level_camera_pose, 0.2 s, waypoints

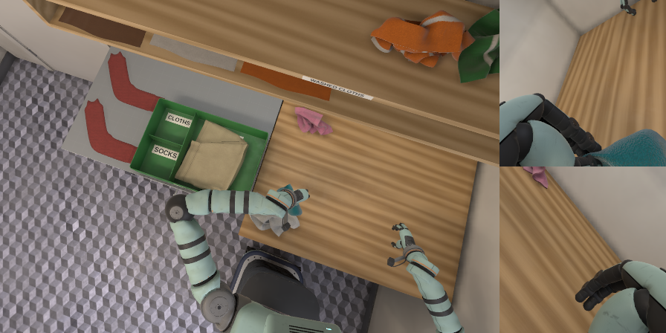R 554 1145 -32, -1 100 1, 22 0 98, 44, tips 13 11 104, 18 67 105, 4 68 105. L 170 1045 101, 0 100 0, -90 0 -45, 1, tips 10 -28 104, 18 -41 105, 5 -43 106. Base. Camera 2073, 0 98 21, 100 0 0
R638786242499600501522500598044t500500500i500500500m500500500 L542761275500600500410500455001t500500500i500500500m500500500 B500500500

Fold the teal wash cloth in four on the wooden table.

Rt500499500 L534761280499600500417499444000t507468485i496520488m500514492
